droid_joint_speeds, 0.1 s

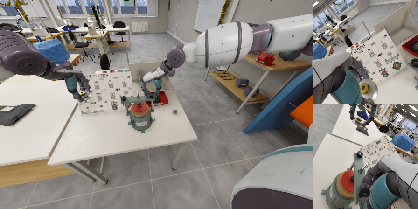R joints -27 117 46 116 100 -36 -2, 674 -251 245, 1 1 -100, 69 72 1, 19, tips 22 37 153, 34 76 154, 9 76 154. L joints 123 46 -88 112 67 -69 52, 748 84 316, 1 -1 -100, -95 31 -1, 49, tips 21 -23 153, 34 -92 154, 9 -92 154. Torso joints 431. Camera 212 -39 630, 65 -35 -68, -47 -88 0

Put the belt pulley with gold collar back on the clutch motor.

[0.17, 0.03, -0.21, 0.13, -0.54, 0.09, 0.89, 0.98, 0.000, 0.039, -0.010, -0.012, -0.027, -0.008, 0.001, -0.011, -0.010, 0.00, 0.00, 0.00, 0.00, 0.00, 0.00, 0.00, 0.71, 0.000, 0.000, 0.000, 0.000, 0.000, 0.000, 0.000, 0.000, 0.000, 0.000]
